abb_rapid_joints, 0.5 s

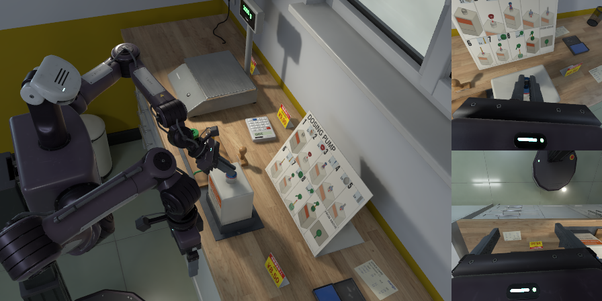R joints 31 143 -1 133 -80 58 122, 265 -357 1288, 0 0 -100, 0 100 0, 110. L joints 98 32 -98 115 -50 -36 -45, 545 -31 1137, 68 -36 -64, -47 -88 0, 9. Torso joints 830. Base. Camera 71 -966 2248, 31 64 -70, 91 -41 3
T_ROB_R: MoveAbsJ [31.4,143.1,-1.0,132.9,-80.3,58.0,121.7], vmax, fine, tool0;
T_ROB_R: g_MoveTo 110.0;
T_ROB_L: MoveAbsJ [97.6,31.5,-98.1,114.8,-50.3,-35.9,-44.8], vmax, fine, tool0;
T_ROB_L: g_MoveTo 9.4;
Set_torso [830.3];
Set_base [0.0,0.0,0.0];

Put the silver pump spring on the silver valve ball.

T_ROB_L: g_MoveTo 37.9;
Set_base [-0.2,0.0,0.0];
